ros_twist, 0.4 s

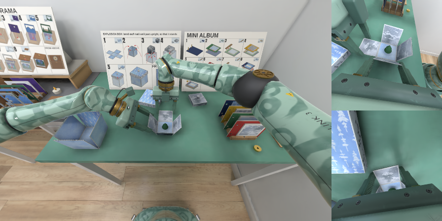R 546 -1 854, -26 1 -97, -4 -100 0, 67. L 461 68 882, -1 -77 -64, -100 1 0, 66. Base. Head 0 49. Camera 191 0 1262, 66 0 -75, 0 -100 0

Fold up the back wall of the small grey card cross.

right_twist: {linear: {x: -0.001, y: 0.000, z: 0.015}, angular: {x: 0.00, y: 0.01, z: 0.00}}
right_gripper: {position: 0.056}
left_twist: {linear: {x: 0.000, y: 0.000, z: 0.000}, angular: {x: 0.00, y: 0.00, z: 0.00}}
left_gripper: {position: 0.055}
cmd_vel: {linear: {x: 0.000, y: 0.000}, angular: {z: 0.000}}
head: {pan: 0.00, tilt: 0.00}
